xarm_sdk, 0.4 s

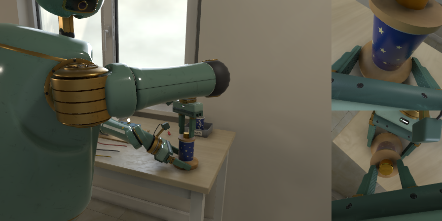R 535 47 133, 2 -1 -100, -23 97 -1, 40. L 533 47 18, 81 -34 -48, -39 -92 -1, 98. Base. Camera 7 -725 477, 47 84 -27, 88 -48 3
right.set_servo_cartesian([534.6, 46.9, 133.0, -179.3, 0.9, -166.7])
right.set_gripper_position(306)
left.set_servo_cartesian([532.8, 46.8, 17.8, -179.4, -61.4, -23.5])
left.set_gripper_position(757)
base.move(0.0, 0.0, 0.0)

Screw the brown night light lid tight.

right.set_servo_cartesian([534.7, 46.2, 132.4, -178.9, 0.2, -116.3])
left.set_servo_cartesian([532.9, 46.3, 17.5, -179.5, -61.3, -23.5])
left.set_gripper_position(680)
base.move(0.1, -0.2, 0.0)
